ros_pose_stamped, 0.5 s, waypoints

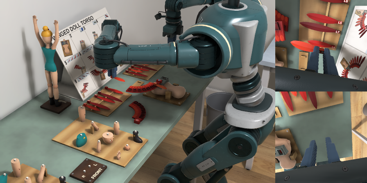R 334 -187 139, 0 0 -100, 0 -100 0, 22. L 477 101 103, 0 0 -100, 100 -7 0, 11. Base. Camera -338 1396 909, 41 -76 -50, -88 -47 1
right_pose: {position: {x: 0.3339, y: -0.1867, z: 0.1390}, orientation: {x: 1.000, y: -0.001, z: 0.001, w: 0.000}}
right_gripper: {position: 0.0217}
left_pose: {position: {x: 0.4768, y: 0.1008, z: 0.1026}, orientation: {x: -0.731, y: -0.682, z: 0.000, w: 0.001}}
left_gripper: {position: 0.0111}
base: {forward: 0.0000, left: 0.0000, turn_left: 0.000}

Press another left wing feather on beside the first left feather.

right_pose: {position: {x: 0.3339, y: -0.1866, z: 0.1391}, orientation: {x: 1.000, y: -0.001, z: 0.001, w: 0.001}}
left_pose: {position: {x: 0.3514, y: 0.0793, z: 0.1098}, orientation: {x: -0.788, y: -0.615, z: 0.004, w: -0.001}}
left_gripper: {position: 0.0086}
base: {forward: -0.0002, left: 0.0002, turn_left: 0.000}
